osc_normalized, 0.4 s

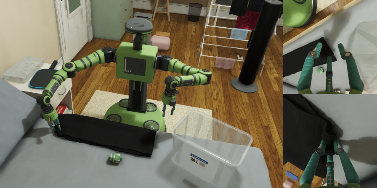R 566 -411 19, 3 26 -96, 87 -48 -11, 24. L 420 273 184, 0 0 -100, -1 100 0, 50. Camera 1692 281 1222, -80 -11 -58, -18 98 6

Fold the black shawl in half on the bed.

[0.003, 0.224, 0.358, -0.134, -0.022, -0.002, 0.72, 0.000, 0.000, 0.000, 0.000, 0.000, 0.000, 0.01]
